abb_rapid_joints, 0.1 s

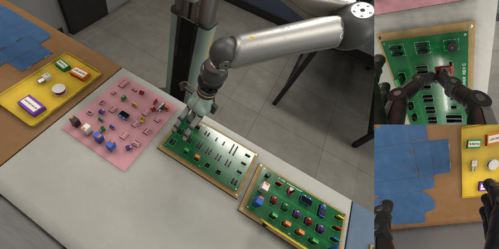R joints -33 137 23 90 -69 38 30, 535 -447 334, 0 0 -100, 0 100 0, 126, tips 0 -75 145, 23 74 147, 0 74 147, -23 74 147. L joints 94 74 -115 129 -68 -16 133, 379 337 84, 9 -2 -100, -98 16 -9, 1, tips 0 10 145, 23 -79 145, 0 -8 147, -23 -79 145. Torso joints 777. Base. Camera 795 484 728, -51 -21 -84, -56 82 13
T_ROB_R: MoveAbsJ [-33.4,136.9,22.7,89.8,-68.7,37.7,30.4], vmax, fine, tool0;
T_ROB_R: g_MoveTo 126.1;
T_ROB_R: Set_thumb [0.0,-75.3,145.1];
T_ROB_R: Set_index [23.0,73.6,146.7];
T_ROB_R: Set_middle [0.0,73.6,146.7];
T_ROB_R: Set_ring [-23.0,73.6,146.7];
T_ROB_L: MoveAbsJ [93.8,73.7,-115.2,129.1,-68.1,-16.4,133.1], vmax, fine, tool0;
T_ROB_L: g_MoveTo 0.7;
T_ROB_L: Set_thumb [0.0,10.4,144.6];
T_ROB_L: Set_index [23.0,-79.1,144.7];
T_ROB_L: Set_middle [0.0,-8.0,146.6];
T_ROB_L: Set_ring [-23.0,-78.7,145.1];
Set_torso [777.4];
Set_base [0.0,0.0,0.0];

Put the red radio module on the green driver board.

T_ROB_R: MoveAbsJ [-33.5,137.0,22.7,89.7,-68.7,37.7,30.4], vmax, fine, tool0;
T_ROB_L: MoveAbsJ [93.3,80.4,-115.1,128.0,-67.8,-16.0,125.4], vmax, fine, tool0;
T_ROB_L: g_MoveTo 0.0;
T_ROB_L: Set_thumb [0.0,1.4,140.9];
T_ROB_L: Set_index [23.0,-79.1,144.8];
T_ROB_L: Set_middle [0.0,7.3,140.0];
T_ROB_L: Set_ring [-23.0,-79.4,144.7];
Set_base [0.0,-0.2,0.0];
